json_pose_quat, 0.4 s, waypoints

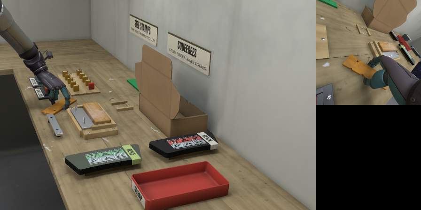R 501 170 15, -1 1 -100, 87 -49 -1, 44, tips 14 34 125, 21 92 126, 4 94 125, -10 43 56, -22 42 51. Base. Camera 684 -1385 631, 14 92 -37, 99 -13 4
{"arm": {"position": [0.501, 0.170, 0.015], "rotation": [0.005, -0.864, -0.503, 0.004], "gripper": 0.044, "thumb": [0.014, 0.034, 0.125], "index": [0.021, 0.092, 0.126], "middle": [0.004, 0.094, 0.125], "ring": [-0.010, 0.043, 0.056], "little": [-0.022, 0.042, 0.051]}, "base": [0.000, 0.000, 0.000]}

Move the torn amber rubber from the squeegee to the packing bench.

{"arm": {"position": [0.501, 0.170, 0.014], "rotation": [0.004, -0.862, -0.507, 0.000], "gripper": 0.078, "thumb": [0.014, 0.006, 0.124], "index": [0.022, 0.105, 0.124], "middle": [0.004, 0.108, 0.124], "ring": [-0.010, 0.041, 0.058], "little": [-0.022, 0.041, 0.054]}, "base": [-0.001, 0.000, 0.000]}
